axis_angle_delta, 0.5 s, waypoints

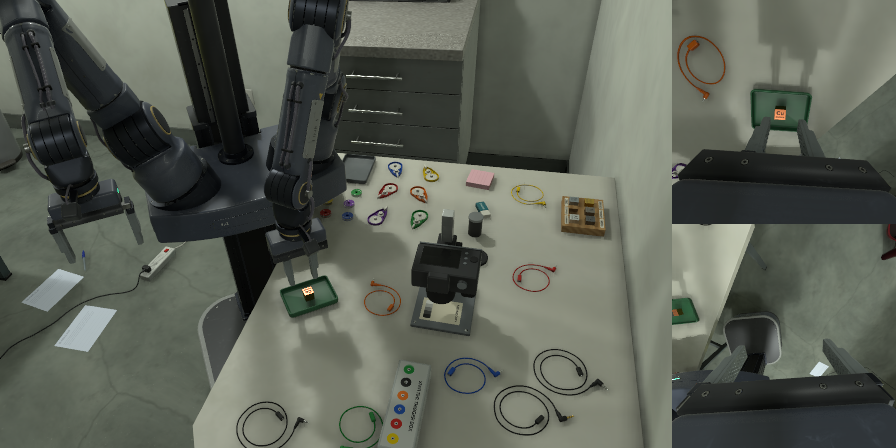R 329 -301 250, 0 0 -100, 0 -100 0, 110. L 375 40 77, 0 0 -100, 1 -100 0, 39. Base. Camera 1238 -120 923, -74 21 -64, 33 94 -8

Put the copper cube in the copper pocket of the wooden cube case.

right position: 0.0 0.0 0.0; rotation: -0.58 -0.82 0.00 0.1
left position: -0.4 0.6 -4.7; rotation: 0.09 0.20 0.97 1.3
base: 0.0 0.0 0.0
